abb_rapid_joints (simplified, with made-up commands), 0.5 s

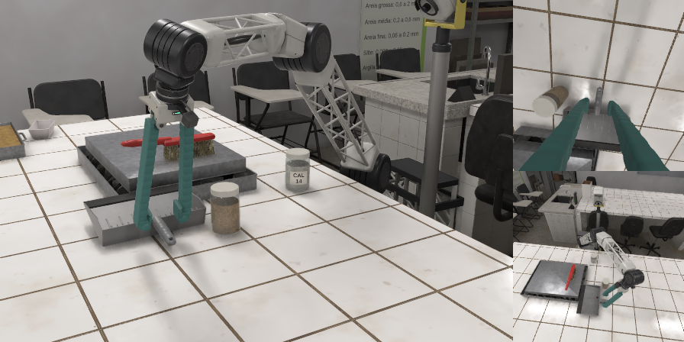R joints -33 42 47 -17 100 -63, 922 426 78, 3 -32 -95, 100 8 0, 64. Torso joints 102. Camera 1247 1643 609, -40 -86 -33, -91 42 -1
MoveAbsJ [-33.3,41.7,47.4,-16.8,99.7,-62.6], v10, fine, tool0;
g_MoveTo 63.8;
Set_torso [102.4];

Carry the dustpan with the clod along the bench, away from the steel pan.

MoveAbsJ [-31.7,40.1,55.6,-16.3,93.2,-61.8], v150, fine, tool0;
g_MoveTo 37.8;
